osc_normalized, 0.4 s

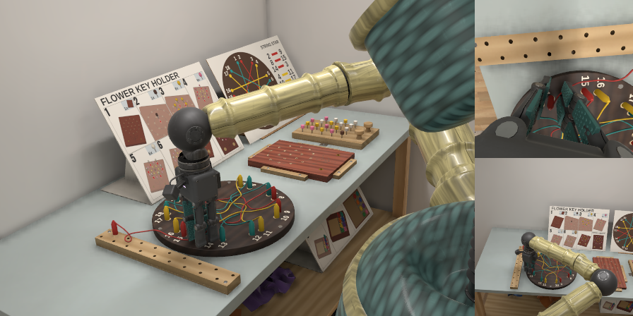R 642 -279 45, -1 0 -100, 94 -35 -1, 23. Camera -7 452 618, 55 -74 -39, -82 -57 -6

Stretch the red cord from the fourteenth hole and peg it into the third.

[0.157, 0.070, 0.302, 0.004, 0.000, 0.013, 0.59]
